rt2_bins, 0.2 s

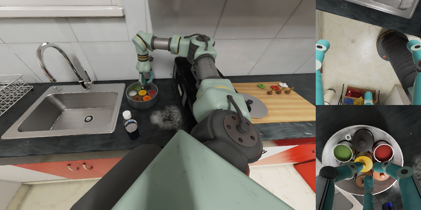R 525 -434 131, 1 0 -100, -97 25 -1, 21, tips 0 -20 146, 16 9 145, -16 9 145. L 521 191 435, 0 0 -100, 0 -100 0, 142, tips 0 82 147, 71 -41 147, -71 -41 147. Base. Head -48 48. Camera 79 -60 546, 45 -50 -75, -74 -67 0

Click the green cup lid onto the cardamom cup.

0 105 155 141 128 128 128 207 128 128 128 128 128 128 128 128 128 128 128 128 128 128 128 0 128 128 128 128 128 128 128 128 128 128 128 128 128 128
